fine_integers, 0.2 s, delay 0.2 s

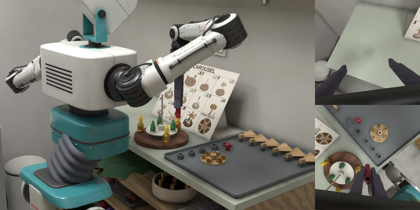R 358 -104 194, 0 0 -100, -82 -57 0, 18. L 371 474 159, 47 17 -87, 34 -94 0, 128. Base. Camera -684 -1168 618, 64 72 -28, 75 -66 2
35783,-10448,19413,27820,-14581,56,1836,37095,47425,15863,-29066,-5125,-7808,12800,0,0,0

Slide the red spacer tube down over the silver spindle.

38502,-2739,24524,27838,-14579,71,1514,37097,47438,15863,-29075,-5124,-7807,12800,-12,0,0
